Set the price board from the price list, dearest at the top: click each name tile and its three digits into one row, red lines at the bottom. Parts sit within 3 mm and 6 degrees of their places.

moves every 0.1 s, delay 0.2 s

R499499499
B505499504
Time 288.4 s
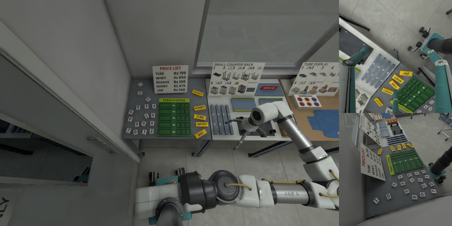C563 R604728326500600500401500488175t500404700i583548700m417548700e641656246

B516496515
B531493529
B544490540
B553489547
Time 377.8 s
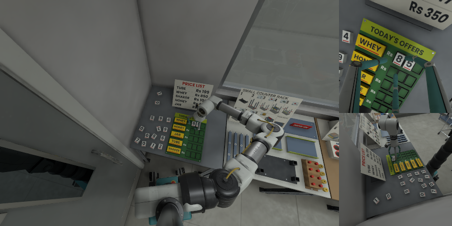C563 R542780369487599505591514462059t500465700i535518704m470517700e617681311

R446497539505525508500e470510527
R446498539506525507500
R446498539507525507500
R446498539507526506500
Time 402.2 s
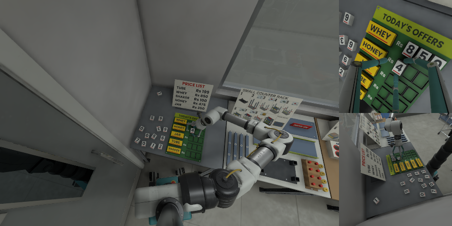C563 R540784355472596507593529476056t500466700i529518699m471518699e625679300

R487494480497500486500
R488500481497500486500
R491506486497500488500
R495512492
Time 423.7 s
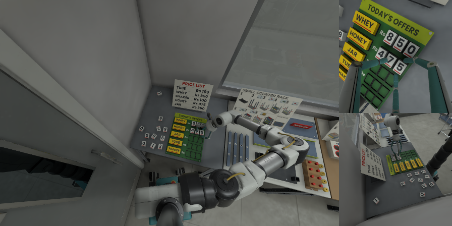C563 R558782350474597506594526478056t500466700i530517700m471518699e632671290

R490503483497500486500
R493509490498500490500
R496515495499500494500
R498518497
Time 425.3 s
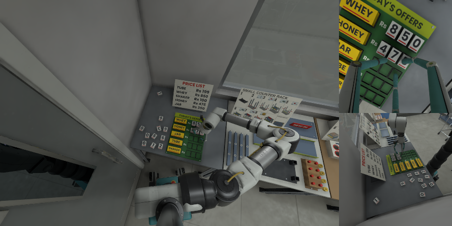C563 R557784347493600506597508477052t500465699i526514698m470517700e628671301

R483485504498521504500i510510503
R472485507500529504500
R461488509501536504500i496497497e486502521
R455492510502540504500i493494496e482504526
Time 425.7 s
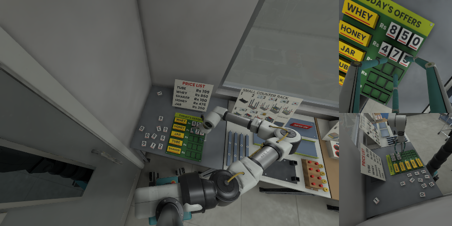C563 R553781346491599504593510463062t500466700i537524705m470517700e627671300

R453495512503542503500i494494496
R452497511503544503500
R452498511503544503500
R452499510504545503500
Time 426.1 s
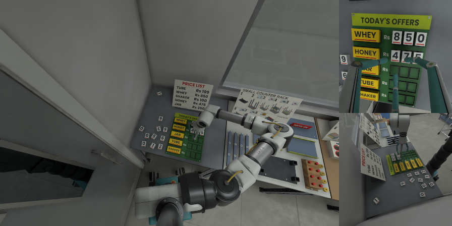C563 R540779350490599510569514429056t500466700i530518700m470517700e620673310

R452498510504545502500
R452499509504545501500e457516536
R451498509505545501500
R451498509505544500500
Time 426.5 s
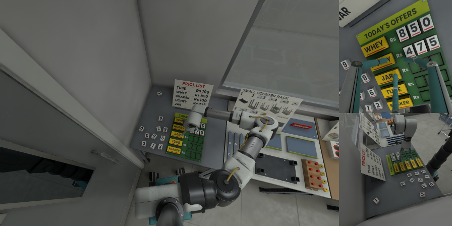C563 R526779354495598517528518406056t500466700i530517700m470517700e608679321

R451498508505544500500
R451498508504545499500
R450498508504545499500e436519527
R450499507504545498500
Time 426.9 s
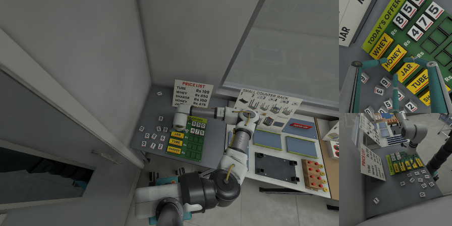C563 R512779357504597522481523404056t500466700i530517700m470517700e590685332

R449499507504544498500
R450499507504544497500
R450500506504543497500
R453502506503541497500
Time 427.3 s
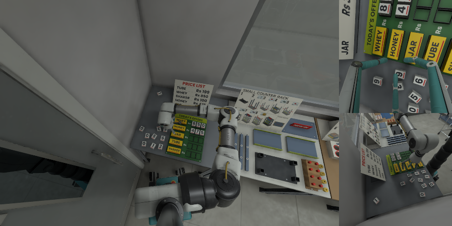C563 R497778360517596520439527425056t500466700i530517700m470517700e568691338

R458506505503537497500
R466509503502532498500
R477511501502524498500
R487511500501517499500
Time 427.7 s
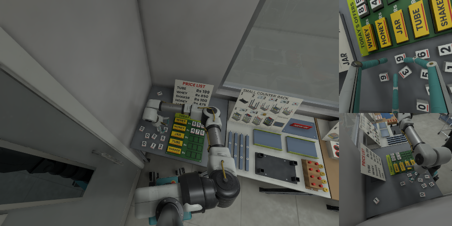C563 R484780361528595513414531459056t500466700i530517700m470517700e549696339

R494509500501510500500
R497507499
hold
R499501499
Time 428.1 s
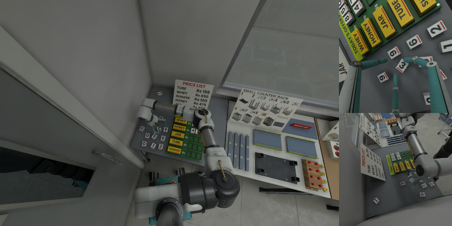C563 R481783362531595508408532476056t500466700i530517700m470517700e544699338

hold
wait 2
R499501498500499499500
R499503496
R499506496
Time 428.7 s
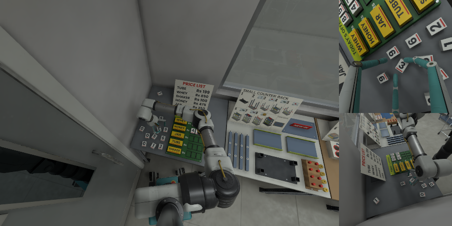C563 R480784362531595508408532477056t500466700i530517700m470517700e544699338

R499508497
R499509498
R499509499
R499507499
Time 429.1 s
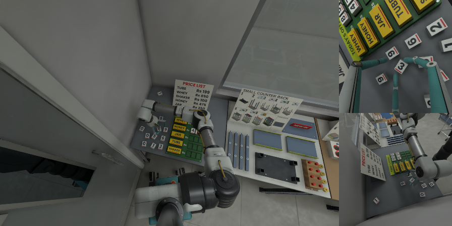C563 R480786361532594508409533476056t500466700i530517700m470517700e543700338

R499505498t500504500i497498500m502498500
Rt500506500i495497500m504497500
R498500498m504497500
R498498499t500506498i493496498m507496498
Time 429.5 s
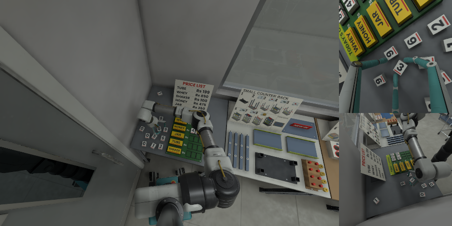C563 R480789361532594508409533476052t500468700i529516700m471516700e543701337

R498495499t500501500i498499500m502499500
R499490499
R499484499500498500500t500498501
R502479498500491500500m502500500
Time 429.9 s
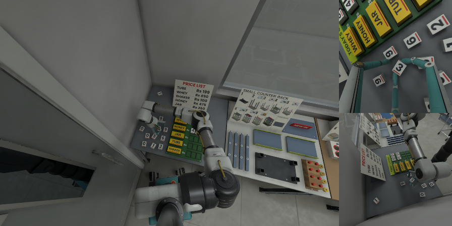C563 R480788361532594508409533476043t500473699i525514700m474513699e542701337

R506476497500481500500i498500499
R514476495500472500500m503500500
R523479493500465500500i497500499
R530484490500461499500
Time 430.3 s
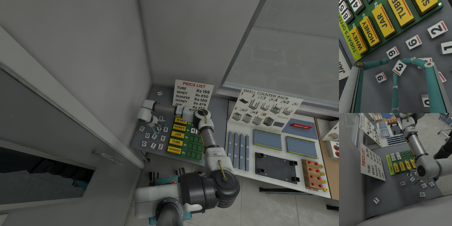C563 R481782361530595512412533465044t500472700i525514700m474514700e547697339

R535490489500459499500
R536494488499458499500m503500499
R537497487499458499500m504500499
R537498487499458499500i497500500e559479491
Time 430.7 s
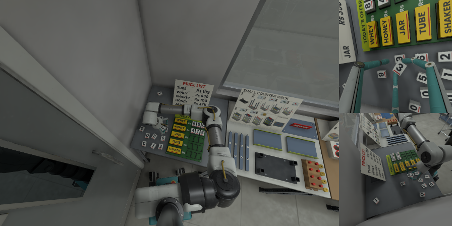C563 R490778359523594524434533433044t500472700i525514699m475514700e563691340

R537498487500458500500e561477487
R536499487500458500500i496499500e562477483
R536499486500458500500i496499499e563478478
R536499485499458500500m504499499e562477474
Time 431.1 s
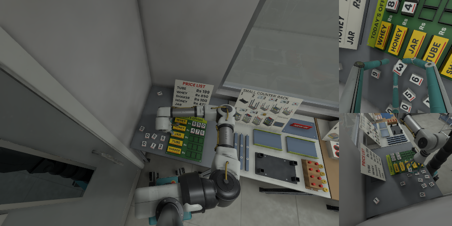C563 R500777356510594531471533410044t500472700i525515700m475515700e581684337

R536498486499458500500i495499499
R536498486499458500500
R536498486500458500500m504499499
R536499486500458500500i495499499e556476458
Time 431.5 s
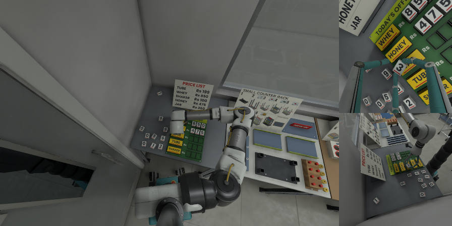C563 R511777352495595532514532406044t500472700i525514700m475514700e600677328

R536499486500458500500e551475457
R536499486500458500500
R536499486500458500500m505499499
R536500486500458500500
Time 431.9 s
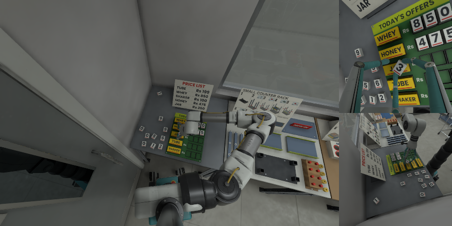C563 R523777347480595525558532425044t500472700i525514700m475514700e616670316

R534501487500460500500
R529503489500464500500
R524504491500469501500i494499499
R516506493500477501500
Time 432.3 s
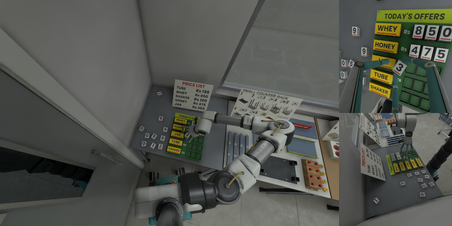C563 R532778343472595516582532453044t500472700i525514700m475514700e625666303

R510507495500483500500
R505507497
R501505498m506498499
R499503498
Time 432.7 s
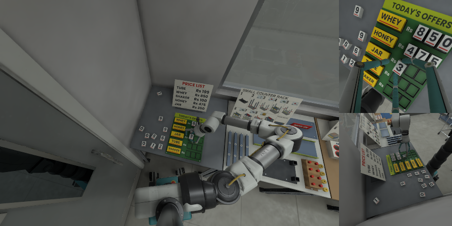C563 R537780341469595508591532475044t500472700i525514700m475514700e627667300

R499501498
Ri494498498m506499499
hold
hold
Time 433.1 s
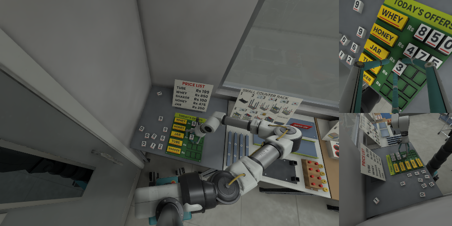C563 R537781341469595507592532477043t500472700i525514700m475513700e627667300

hold
R498501498500499500500
R498503498i494500499
R498506498m507500499
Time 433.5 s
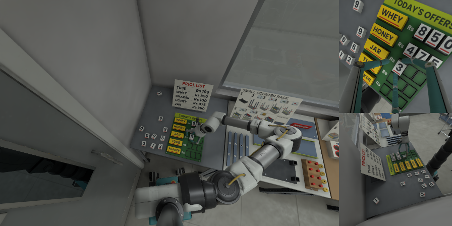C563 R537781341469595507592532477043t500472700i524513699m475514700e627667300

R498508498
R498509498
R498508499t500497500i496501500m505501499
R499506499t500493500i500504500m500503499
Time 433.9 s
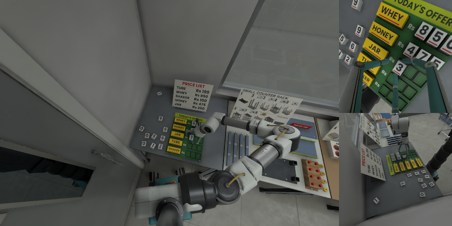C563 R537784340469595507592532478043t500472700i524514699m475514700e627668301

R499504499i501504500m499503499
Ri501503499m498503499
R499498499i502502499m498502499e500498500
R498490499500500496500i502501500m497501500e496493506
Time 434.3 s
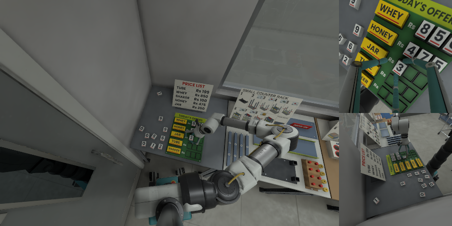C563 R537786340469595507592532478052t500465700i526517699m474517699e626669302

R495483498499500492500i503500501m497500501
R492484489498500488500m498499501
R488490481497500486500
R488498479497500485500
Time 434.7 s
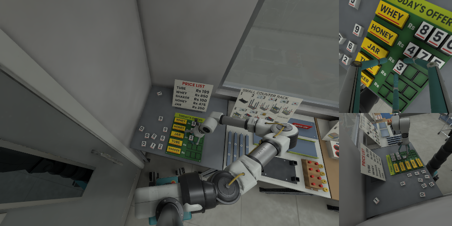C563 R536783340475597506594526478056t500465700i529518700m471518699e624666305

R490503484497500486500i500499500
R493509490498500490500
R496515494
R498519496
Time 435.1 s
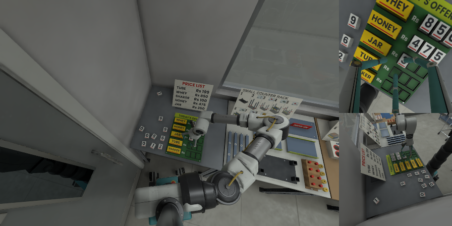C563 R534783334489599503597512477056t500465700i530517700m471517699e617666315

R499523497i500500501
R499522496
Ri501501505
Ri502501507
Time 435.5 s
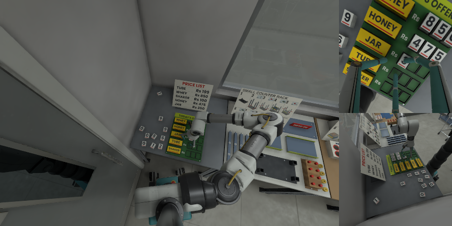C563 R535786336493600505597508477055t500465700i528517694m471517699e614668319

Ri503501509
Ri504501510
Ri504502511
R499515495i505502511
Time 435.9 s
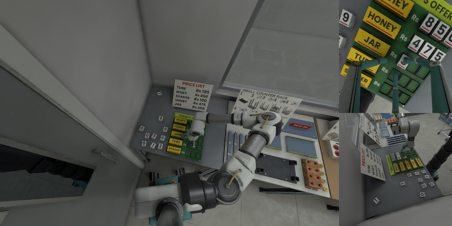C563 R535786337494600507597508477054t500465700i528516694m471517699e614668319

R499509495
R498501495
R495493496495500504500e507496493
R488486498496502505500e503495496
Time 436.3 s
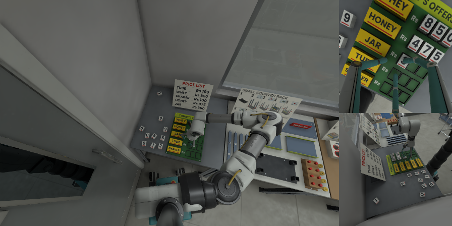C563 R535784336494600506597507477055t500465700i528516700m471517699e614667319

R474485501497504506500e495496505
R459485505499506506500i501499500e486498515
R447489507501507506500i498499496e474503524
R439493508501508506500i498499495e465508529
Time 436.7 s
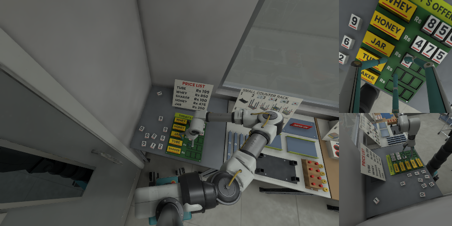C563 R528780335489599504596511473058t500465700i532518705m471517699e612666320

R435497509502509506500e461511530
R433497510502509507500i500500498e457511529
R432498509503509507500
R432498509503510507500
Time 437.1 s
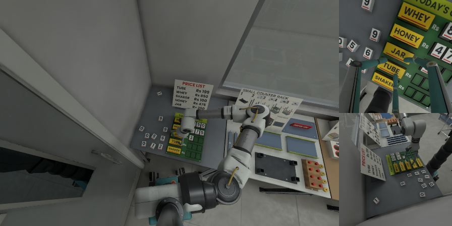C563 R508779338484598507592517465056t500465700i530517700m471517699e599668330

R432498509503510506500
R433499509503509506500
R435500509503509506500e451513518
R437501508503509506500e453513515
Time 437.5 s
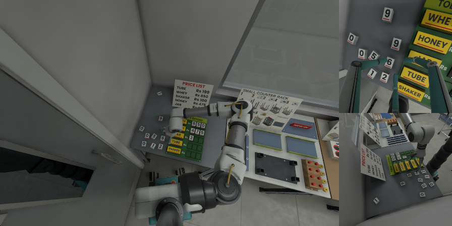C563 R487779342478597511587524456056t500465700i530517699m471517699e584673338

R445504507503508505500e458514511
R454508506503507504500
R469512503503505503500
R481513502502504503500
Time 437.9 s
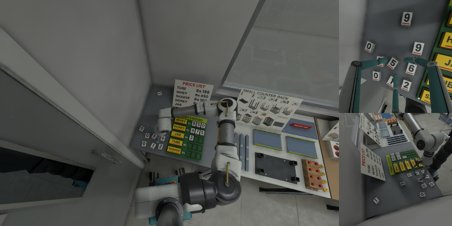C563 R470780345475595516581530449056t500465700i530517699m471517699e570677342

R490511500
R496508500
hold
hold
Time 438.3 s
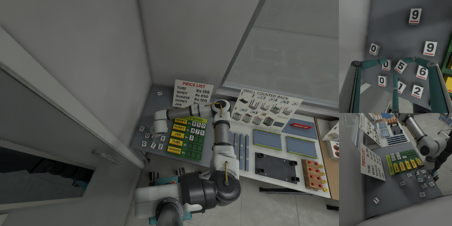C563 R465784346473595518578533447056t500465700i530517699m471517699e566681342

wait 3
R499499498
R499501498
R499505497500499499500
R499509496
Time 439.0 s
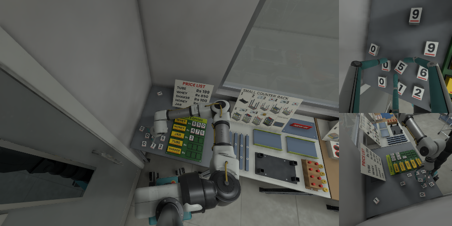C563 R465784346473594518578533447056t500465700i530517699m471517699e566682342

R499511497
R499510498
R499507499
R499504499t500506500i496498500m504498500
